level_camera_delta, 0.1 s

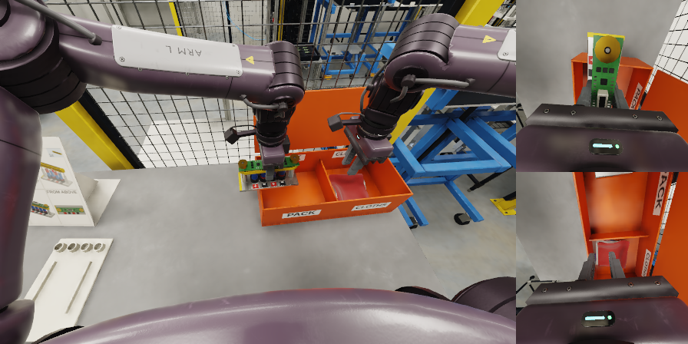R 243 396 319, 0 100 0, -13 0 99, 25. L 28 421 324, 0 100 0, -13 0 99, 31. Base. Head -6 53. Camera 628, 0 80 60, 100 0 0

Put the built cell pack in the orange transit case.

R500500500 L500498500500500500469 B502496500
